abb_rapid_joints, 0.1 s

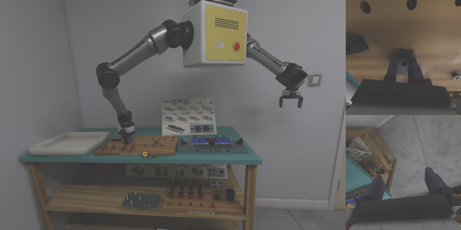R joints -54 0 72 113 51 -90 -11, -119 -560 1037, 1 0 -100, -76 -65 -1, 94. L joints 35 58 -88 81 62 -42 -13, 357 438 848, 0 0 -100, -74 -67 0, 26. Torso joints 759. Base. Camera -714 638 1228, 87 -45 -20, -47 -88 -4
T_ROB_R: MoveAbsJ [-53.9,-0.1,72.2,113.2,50.6,-90.2,-11.5], vmax, fine, tool0;
T_ROB_R: g_MoveTo 94.0;
T_ROB_L: MoveAbsJ [35.0,57.8,-88.5,80.5,61.5,-42.1,-12.9], vmax, fine, tool0;
T_ROB_L: g_MoveTo 25.9;
Set_torso [759.1];
Set_base [0.0,0.0,0.0];

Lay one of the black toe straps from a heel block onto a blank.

T_ROB_L: MoveAbsJ [35.2,58.3,-88.4,81.4,61.4,-42.5,-12.6], vmax, fine, tool0;
T_ROB_L: g_MoveTo 0.0;
Set_base [0.1,0.0,0.0];
